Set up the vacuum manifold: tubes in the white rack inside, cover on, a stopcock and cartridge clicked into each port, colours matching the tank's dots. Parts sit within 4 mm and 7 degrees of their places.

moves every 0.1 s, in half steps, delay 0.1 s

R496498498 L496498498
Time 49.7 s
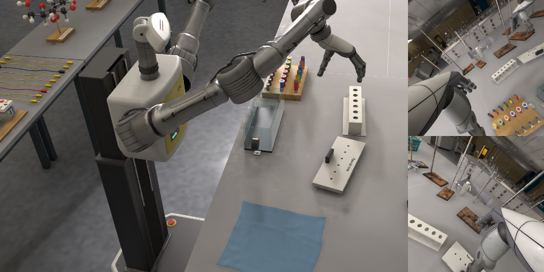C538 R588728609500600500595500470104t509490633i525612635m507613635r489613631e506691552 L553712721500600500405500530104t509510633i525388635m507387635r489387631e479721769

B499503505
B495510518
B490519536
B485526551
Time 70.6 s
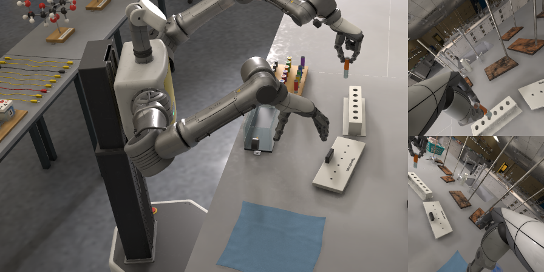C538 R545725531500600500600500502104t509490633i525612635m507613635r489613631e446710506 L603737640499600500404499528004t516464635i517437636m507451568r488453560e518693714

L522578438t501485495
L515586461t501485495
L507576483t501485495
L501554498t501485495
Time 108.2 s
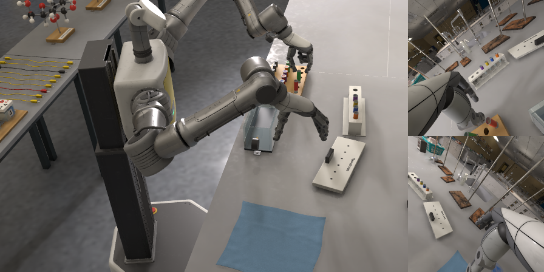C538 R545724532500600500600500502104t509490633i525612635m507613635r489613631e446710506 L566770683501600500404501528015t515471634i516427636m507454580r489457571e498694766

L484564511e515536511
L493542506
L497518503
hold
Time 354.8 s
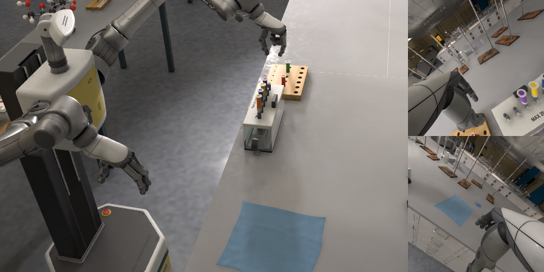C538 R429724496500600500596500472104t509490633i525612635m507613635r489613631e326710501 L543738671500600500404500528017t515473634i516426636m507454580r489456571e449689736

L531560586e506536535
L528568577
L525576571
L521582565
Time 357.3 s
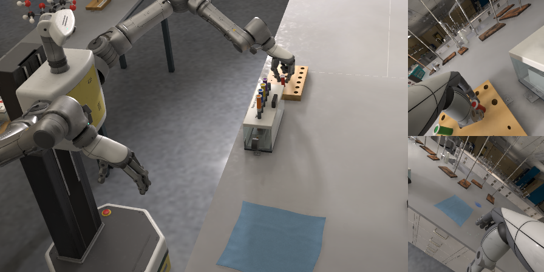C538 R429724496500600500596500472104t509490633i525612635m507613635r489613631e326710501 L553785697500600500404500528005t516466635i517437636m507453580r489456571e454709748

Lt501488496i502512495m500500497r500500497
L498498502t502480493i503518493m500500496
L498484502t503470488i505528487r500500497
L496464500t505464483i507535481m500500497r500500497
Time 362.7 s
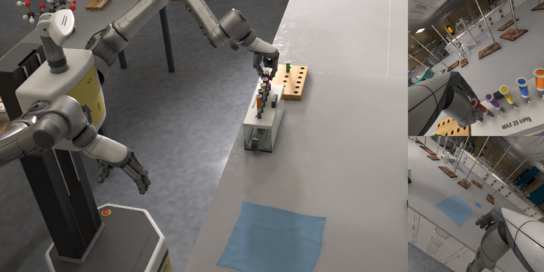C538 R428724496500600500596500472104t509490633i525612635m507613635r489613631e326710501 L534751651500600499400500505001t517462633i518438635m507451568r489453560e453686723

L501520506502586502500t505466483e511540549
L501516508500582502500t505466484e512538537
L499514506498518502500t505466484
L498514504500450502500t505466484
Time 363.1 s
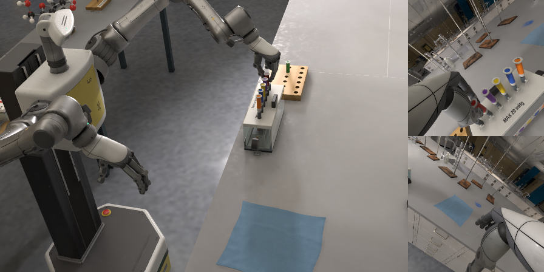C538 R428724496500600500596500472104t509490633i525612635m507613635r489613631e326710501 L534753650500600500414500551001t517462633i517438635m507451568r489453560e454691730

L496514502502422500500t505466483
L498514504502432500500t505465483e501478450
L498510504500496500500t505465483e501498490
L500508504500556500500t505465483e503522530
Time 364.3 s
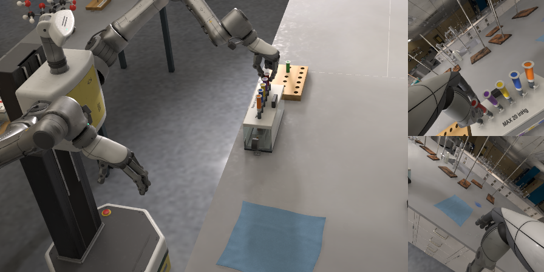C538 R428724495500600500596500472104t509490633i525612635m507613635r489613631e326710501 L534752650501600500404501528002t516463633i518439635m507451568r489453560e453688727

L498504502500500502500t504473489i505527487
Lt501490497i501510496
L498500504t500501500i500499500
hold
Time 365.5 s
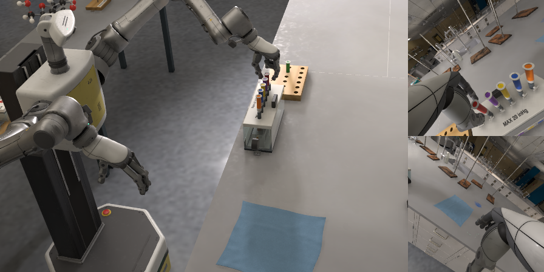C538 R429724495500600500596500472104t509490633i525612635m507613635r489613631e326710501 L534748650500600500404500528018t515473634i516426635m507453574r489455567e452687727

L507424529m499500502e488482503
L516430554r500501503e489488513
L526450577e489500527
L534474596m500500502e494512536
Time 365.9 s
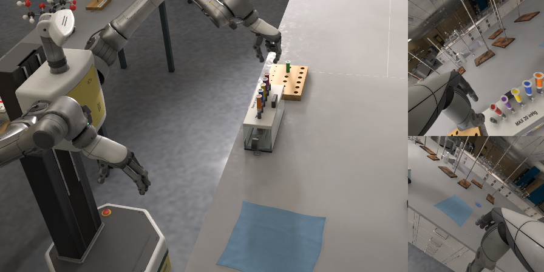C538 R428725495500600500596500472104t509490633i525612635m507613635r489613631e326710501 L537735660500600500404500528018t515473634i516426635m506453576r489456571e449685731

L537492604m500500502e496520538
L537506604i500501500m500500502e498524538
L536516602m500500502e500528536
L534526600m500500503e503530532
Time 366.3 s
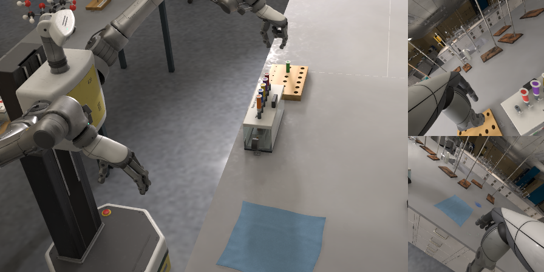C538 R429724496500600500596500472104t509490633i525612635m507613635r489613631e326710501 L546735682500600500404500528017t515473634i516426635m507453578r489456572e447689740

L534534600e505532531
L534540596e507534527
L533548592e508536523
L529558587e510538519
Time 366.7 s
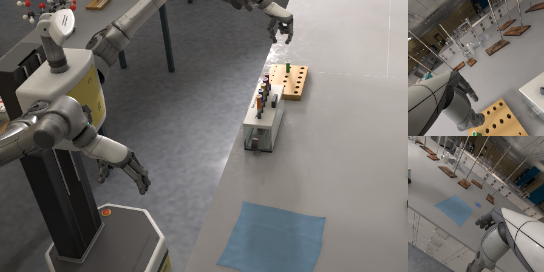C538 R428724496500600500596500472104t509490633i525612635m507613635r489613631e326710501 L553744702500600500404500528017t515473634i517426635m507453580r489456572e448696747

L527564583e512540517
L524572575e513542513
L523580567e515544510
L518590556e515544508
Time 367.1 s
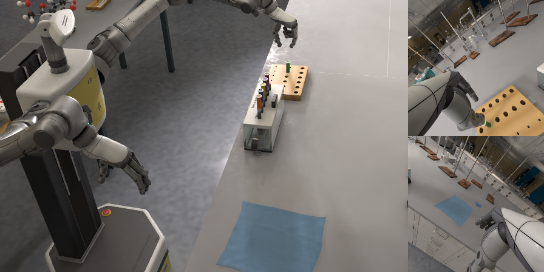C538 R428724496500600500596500472104t509490633i525612635m507613635r489613631e326710501 L559760718499600500404500528017t515473634i517426635m507453580r489456572e450705751

L514594544e515544506
L507592527e516540502
L501582512
L498560502
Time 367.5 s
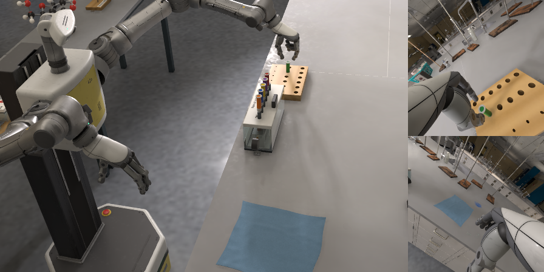C538 R429724496500600500596500472104t509490633i525612635m507613635r489613631e326710501 L561779724499600500404499528017t515473634i517426635m507453580r489456572e453712752

L498538500
L498518500
hold
hold
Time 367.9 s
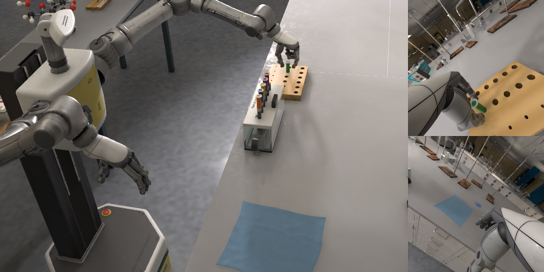C538 R429724496500600500596500472104t509490633i525612635m507613635r489613631e326710501 L561785724500600500404500528017t515473634i517426635m507453580r489456572e453715753

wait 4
L496498500
L496498498
hold
L498498500
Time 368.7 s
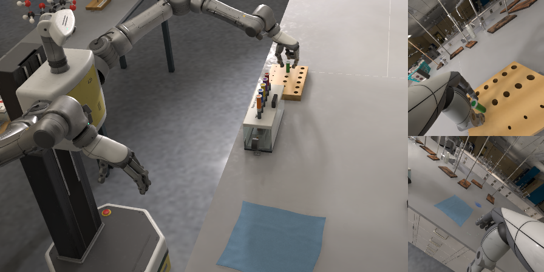C538 R429724496500600500596500472104t509490633i525612635m507613635r489613631e326710501 L561785724500600500404500528017t515473634i517426635m507453580r489456572e453715753

hold
Lt500498500i499501500
L498500500t501495500i500505500
L496502500
Lt501495500i500505500
Lt500496500i500505500
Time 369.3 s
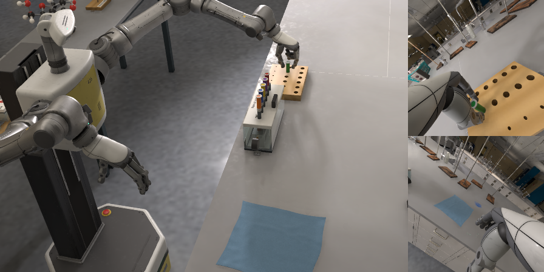C538 R429724496500600500596500472104t509490633i525612635m507613635r489613631e326710501 L561785724500600500404500528011t515469634i517430635m507453580r489456572e453715753

Lt500496500i500505500
Lt501496500i501506500
Lt501496500i501506500
Lt500500499i500502500
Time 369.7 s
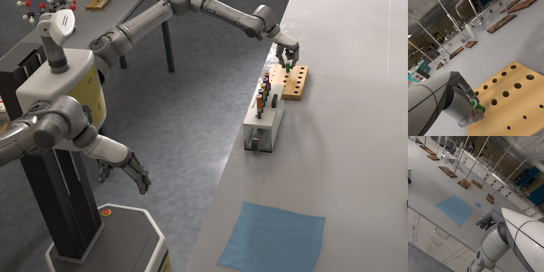C538 R429724496500600500596500472104t509490633i525612635m507613635r489613631e326710501 L561785724500600500404500528004t516464634i517435636m507453580r489456572e453715753

Lt501494498i501506498m500500499r500500499
Lt501488496i502511495m500500497r500500497
L498496500t502481494i503518493m500500496
L498480500t503470487i505528486r500500497
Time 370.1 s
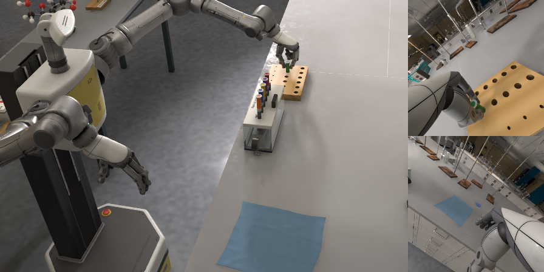C538 R429724496500600500596500472104t509490633i525612635m507613635r489613631e326710501 L561785724500600500404500528003t516464634i517437635m507453579r489456570e453715753

L498460500t505464483i507534482m500500497r500500497
L494432495t505464482i507534481m500500497r500500497e495476493
L491410487t504465483i507535481m500500497r500500497e491466491
L487398474t504465483m500500497r500499497e491460487
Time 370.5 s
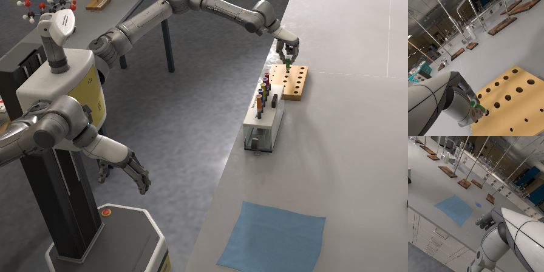C538 R429724496500600500596500472104t509490633i525612635m507613635r489613631e326710501 L561775723500600500404500528000t517462633i517438635m507453575r489456566e451710752

L480400460t504465483m500500497r500499497e492460485
L476408443t504465483m500500497r500499497e490460483
L471416431t504465483m500500497r500499497e492460479
L466426422t504465483m500500497e495460475
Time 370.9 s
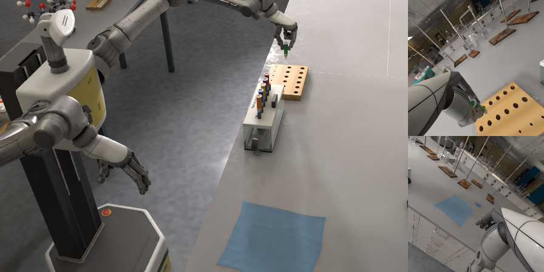C538 R428724496500600500596500472104t509490633i525612635m507613635r489613631e326710501 L557755713500600500404500528000t517462633i517438635m507453571r489455562e449700750

L465436416t504465483m500499497r500499498e497466474
L463448410t504465483r500499499e499468470
L460456405t504465483e502468466
L458464403t504465483e502470464
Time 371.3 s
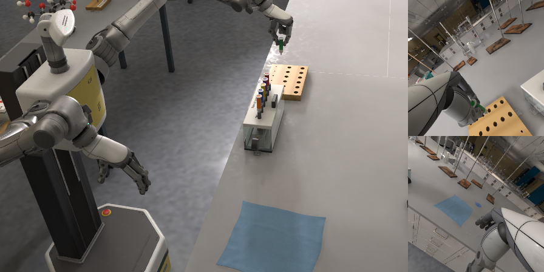C538 R429724496500600500596500472104t509490633i525612635m507613635r489613631e326710501 L550742694500600500404500528001t517462633i517438635m507452568r489454560e447693745

L458474401t504465483e504472458
L458486399t504465483e507476456
L458498399t504465483e509480455
L463516410t504465483e513488457
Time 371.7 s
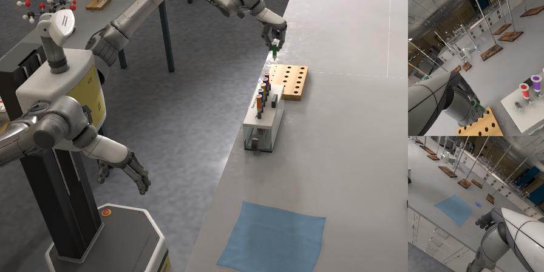C538 R428724496500600500596500472104t509490633i525612635m507613635r489613631e326710501 L541738673500600500404500528001t517462633i517438635m507452568r489454560e448687737

L467532426t504465483e516498463
L479540456t504465483e514506477
L490540483t504465483e511510489
L496526498t504465483
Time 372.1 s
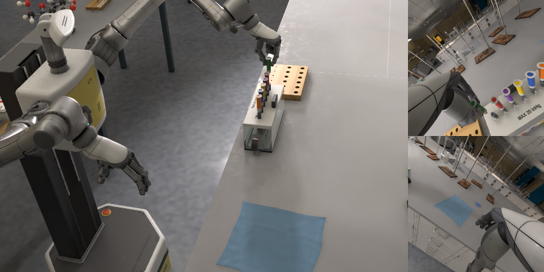C538 R428725495500600500596500472104t509490633i525612635m507613635r489613631e326710501 L536745659500600501404500528001t517462633i517438635m507452568r489454560e450687732

L498508502t504465483
Lt504465483
Lt504465483
Lt504465483
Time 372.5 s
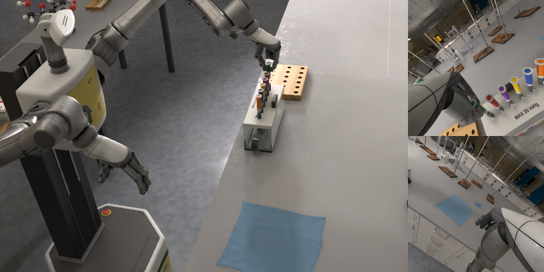C538 R429724496500600500596500472104t509490633i525612635m507613635r489613631e326710501 L536747658500600500404500528001t517462633i517438635m507452568r489454560e450687732

Lt504465483
Lt504465483
Lt504465483
Lt504465483
Lt504465483
L498498504t504465483
L499498506t504465483
Lt504465483
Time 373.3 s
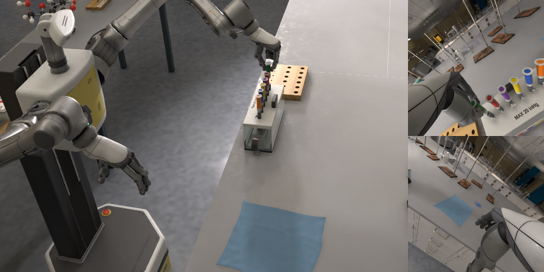C538 R428725495500600500596500472104t509490633i525612635m507613635r489613631e326710501 L536747659500600500404500528001t517462633i517438635m507452568r489454560e450687732

Lt504465483
Lt504465483
Lt504465483
L498502502t504465483
L498506500t504465483
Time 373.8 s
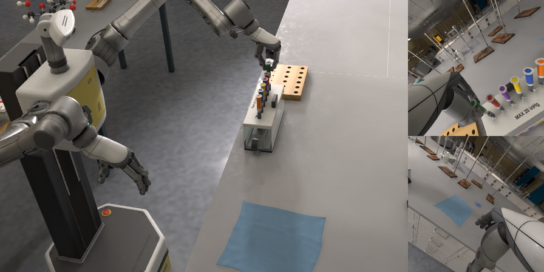C538 R428724495500600500596500472104t509490633i525612635m507613635r489613631e326710501 L536747659500600500404500528001t517462633i517438635m507452568r489454560e450687732

L498510500t504465483
L500512502t504465483
L500512502t504465483
L498510502t504465483
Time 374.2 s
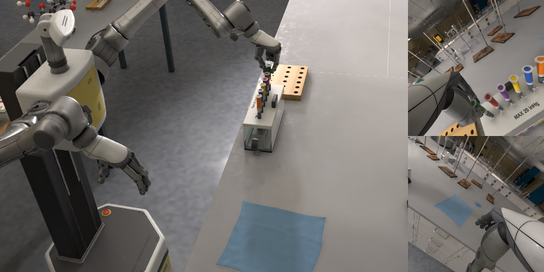C538 R428725495500600500596500472104t509490633i525612635m507613635r489613631e326710501 L536749658500600500404500528001t517462633i517438635m507452568r489454560e451688732

L498510504t504465483
L498510504t504465483
L498512504t504465483
Lt504465483
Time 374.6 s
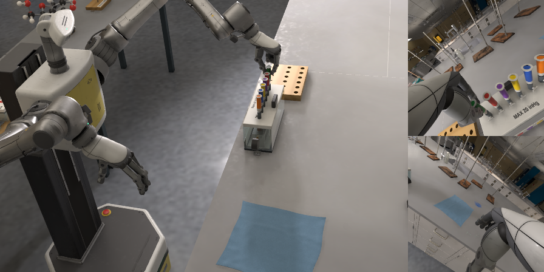C538 R428724495500600500596500472104t509490633i525612635m507613635r489613631e326710501 L536751658500600500404500528001t517462633i517438635m507452568r489454560e451689732

Lt504465483
Lt504465483
Lt504465483
Lt504465483
Lt504466483
L498512504500480500500t504466483
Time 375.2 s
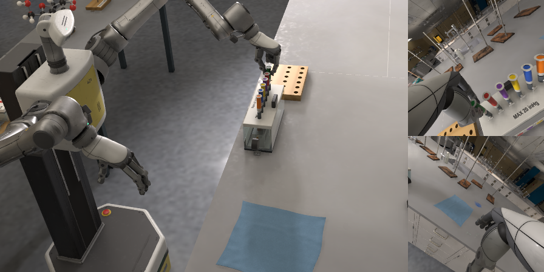C538 R428725495500600500596500472104t509490633i525612635m507613635r489613631e326710501 L536751658500600500404500528001t517462633i517438635m507452568r489454560e451689732

L498516504500442500500t504466483i507535480
L498520504500456500500t504466483e508490465
L500520502502522500500t504466484e503510506
L499522506502574502500t504466484e504530541
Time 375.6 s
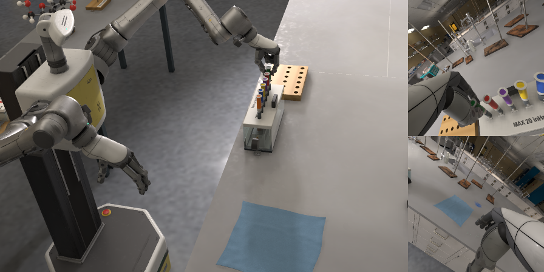C538 R428724495500600500596500472104t509490633i525612635m507613635r489613631e326710501 L536751658501600499400501504001t517461633i518438635m507452568r489454560e451687728

L499522512500592502500t504466484
L501520510500554502500t504465483i507535481
L501518506500480502500t504465483
L498514502500430502500t504465483
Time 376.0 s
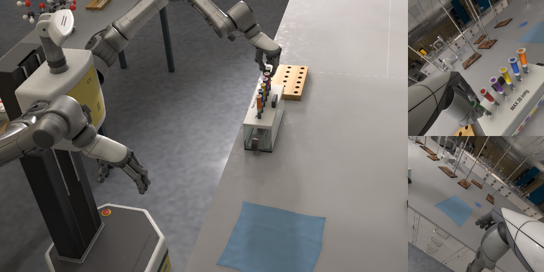C538 R428724496500600500596500472104t509490633i525612635m507613635r489613631e326710501 L536753659501600500414501551001t517462633i518438635m507452568r489454560e452692735

L498514502500418500500t504465483e502470446
L498512504500462500500t504465483
L497508506502536502500t504465483
L499506508502556502500t504465483
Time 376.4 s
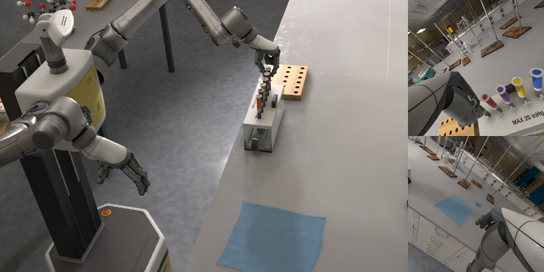C538 R428725495500600500596500472104t509490633i525612635m507613635r489613631e326710501 L535753658501600500401501516001t517462633i517438635m507452568r489454560e451688731

L501506508500518500500t504465483
L498504504500490500500t504465483
L496504500500490500500t504465483
L498506502t504465483
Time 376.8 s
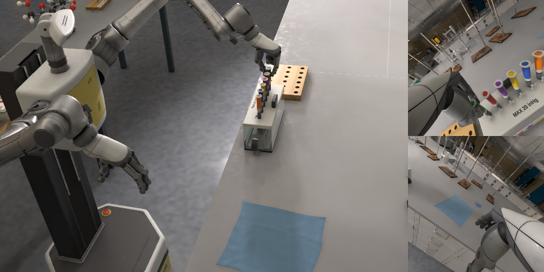C538 R428724496500600500596500472104t509490633i525612635m507613635r489613631e326710501 L536752658500600500404500529001t517462633i517438635m507452568r489454560e451689732

Lt504465483
Lt504465483
Lt504465483
Lt504465483
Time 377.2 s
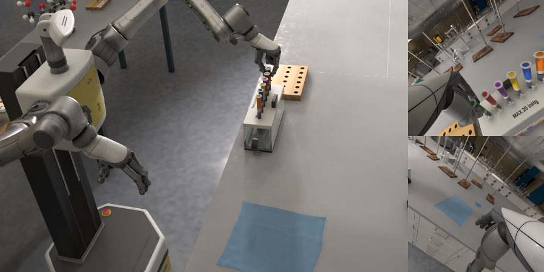C538 R428724495500600500596500472104t509490633i525612635m507613635r489613631e326710501 L536752658501600500404501529001t517462633i517438635m507452568r489454560e451689732

L500504504t501481493i503519492
L498502504t500499500i500501500
L498500504t500501500i500499500
hold
Lt500500499i500500499
Lt500500499
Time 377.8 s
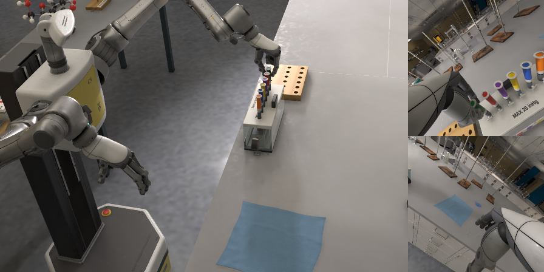C538 R429724495500600500596500472104t509490633i525612635m507613635r489613631e326710501 L536753658500600500404500529005t516464633i517435635m507452568r489454560e451689732

Lt499505500i499496500m500500501
Lt498509500i499490500m500501505r500502505
L498488504t498509501i499489500r500503507
L498468504t499505501i500494500m500501508r500503507e495486489
L496440498t500501501i500499501r500501506
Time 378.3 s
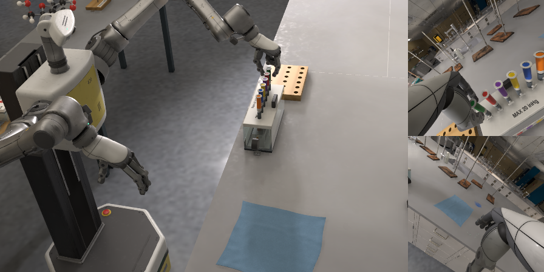C538 R429724495500600500596500472104t509490633i525612635m507613635r489613631e326710501 L536752658500600500404500529016t515472633i516427635m507453572r489456564e451689733

L493416485m500500505r500500504
L488412465500496500500i500502500r500500503
L478424441500494500500m500500502r500500502e496466441
L472452421500492500500m500500502e500468428
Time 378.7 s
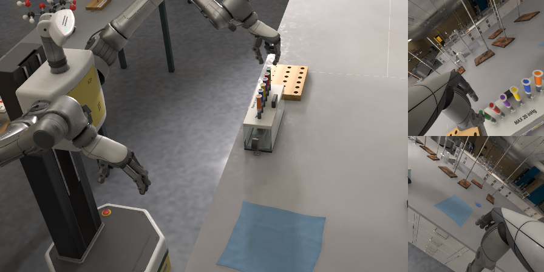C538 R428724496500600500596500472104t509490633i525612635m507613635r489613631e326710501 L534735653500600500404500527017t515473634i516426636m507453578r489457570e448681725

L468482404500490500500e504478420
L466516402500490500500e510492421
L469546410500492500500e514502427
L477568433500494500500e516512443
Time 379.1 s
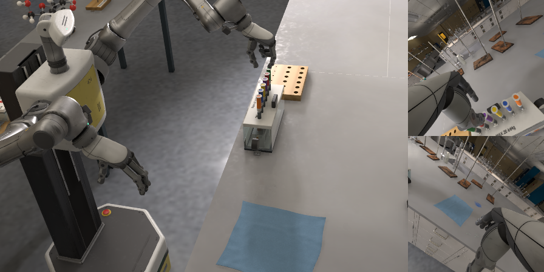C538 R428725495500600500596500472104t509490633i525612635m507613635r489613631e326710501 L527733633500600500402500520017t515473634i516426635m507453580r489457571e449678710

L486580462e520522464
L492574483e520524482
L496552498
L496530502
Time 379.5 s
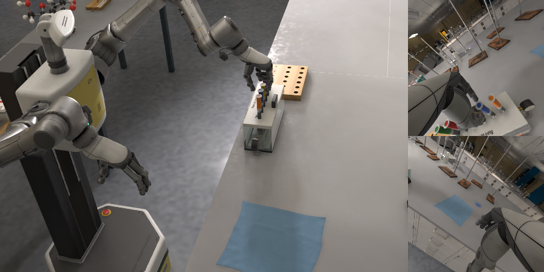C538 R429724496500600500596500472104t509490633i525612635m507613635r489613631e326710501 L525749624500600500402500518017t515473634i516426635m507453580r489457571e453682705

hold
hold
L498498504
hold
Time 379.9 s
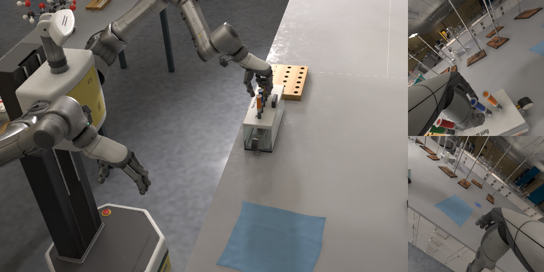C538 R428724495500600500596500472104t509490633i525612635m507613635r489613631e326710501 L525752624500600500402500518017t515473634i516426635m507453580r489457571e453682705

L500500504
hold
hold
hold
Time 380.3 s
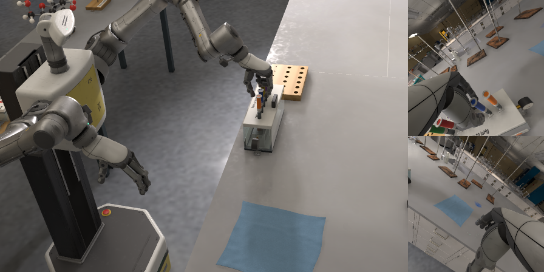C538 R428725495500600500596500472104t509490633i525612635m507613635r489613631e326710501 L525752624500600500402500518017t515473634i516426635m507453580r489457571e453682705

L502500502t501496500i500503500
L504500500t501495500i500504500
L504500500t501495500i500504500
Lt501495500i500505500
Lt501496500i500505500
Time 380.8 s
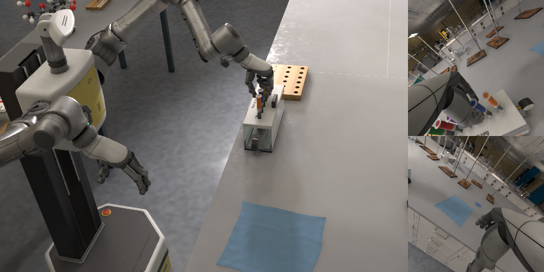C538 R429725495500600500596500472104t509490633i525612635m507613635r489613631e326710501 L526752624500600500402500518010t516468634i517430635m507453580r489457571e454683705

L498498504t500496500i500505500
Lt501496500i501505500
Lt501496500i501505500
Lt500498499i500503499
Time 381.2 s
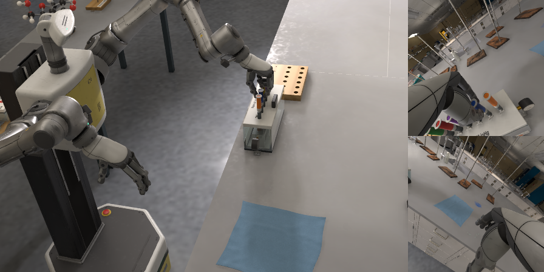C538 R428724495500600500596500472104t509490633i525612635m507613635r489613631e326710501 L526752624500600500402500518004t516464635i517435636m507453580r489457571e454683705

Lt501492497i501508497m500500498r500499498
Lt501486495i502513495m500500496r500500497
Lt501484495i502515495r500500497
Lt502481493i503518493m500500497r500500497
Lt503470487i505529486m500500497r500500497
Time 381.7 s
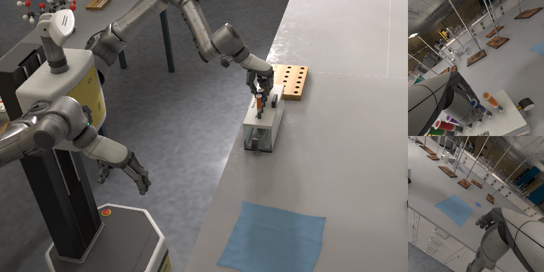C538 R429725495500600500596500472104t509490633i525612635m507613635r489613631e326710501 L526752624500600500402500518002t516463634i517437635m507453576r489457568e454683705

L498500504t504464482i507534481m500500497r500500497
L498500504500510500500t504464482i507535481m500500497r500499497
L498500502500522500500t504464482m500500497r500499497
L498500504500528500500t505464483m500500497r500499497
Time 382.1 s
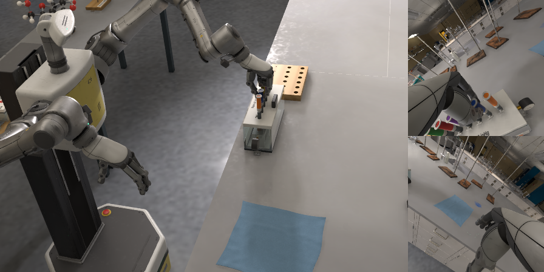C538 R428725495500600500596500472104t509490633i525612635m507613635r489613631e326710501 L526752624500600500403500523000t517461633i517437635m507453573r489456565e454684707

L498500504498528500500t504464483m500500497r500499497
Lt504464482m500500497
L500500504500506500500t504464482m500499498r500499498
L498500502t504464482m500499498r500499499
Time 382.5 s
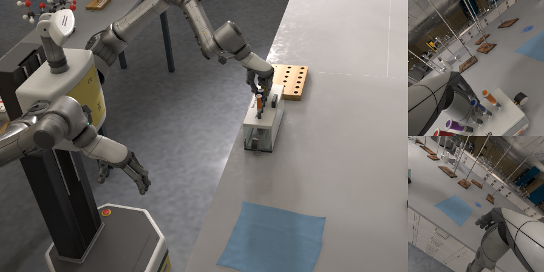C538 R428724496500600500596500472104t509490633i525612635m507613635r489613631e326710501 L526752624500600500407500538000t517461634i517437635m507453569r489455561e455686710

Lt504464482r500499499
Lt504464482
Lt504464482
Lt504464482
Lt504464482
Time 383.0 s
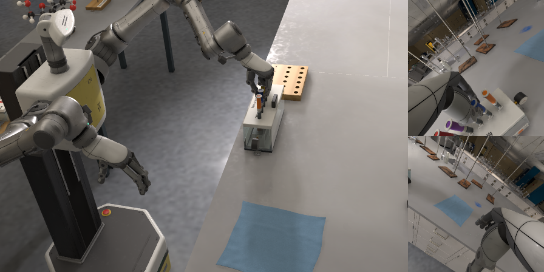C538 R428724495500600500596500472104t509490633i525612635m507613635r489613631e326710501 L526752624500600500408500538001t517461634i518436635m507452568r489454560e455686710

Lt503472488i505528487
Lt501490497i502510497
Lt500501500i500499500
hold
Lt500501500
Li500500499
Lt500502500i500498500
Lt499507500i499493500m500501503r500501503
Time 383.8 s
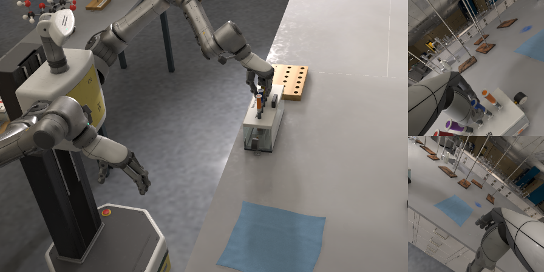C538 R429725495500600500596500472104t509490633i525612635m507613635r489613631e326710501 L526753624500600500408500538005t516464634i517434635m507452568r489454560e455686710

Lt498511500i499490500m500500505r500501506
Lt499507500i499493500m500503506r500501507
Li500498500m499501507r500501506
Lm499500507r500501505
